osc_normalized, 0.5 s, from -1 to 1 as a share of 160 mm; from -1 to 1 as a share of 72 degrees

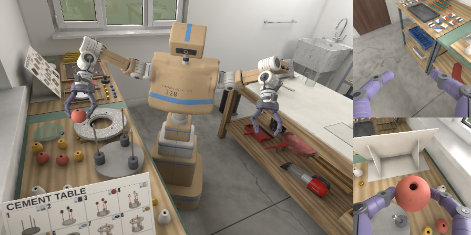R 579 -384 1121, 76 11 -64, 14 -99 0, 49, tips 0 -32 145, 0 33 146. L 511 375 1105, 77 -1 -64, -1 -100 0, 60, tips 0 38 146, 0 -38 146. Base. Camera 1224 22 1634, -81 -3 -59, -10 99 8

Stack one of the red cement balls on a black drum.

[-0.198, 0.199, -0.078, 0.000, 0.000, 0.000, 0.45, 0.000, 0.000, 0.000, 0.000, 0.000, 0.000, -0.001, 0.000, 0.001, 0.000, 0.000, 0.000, 0.05, 0.000, 0.000, 0.000, 0.000, 0.000, 0.000, 0.000, 0.000, 0.000]
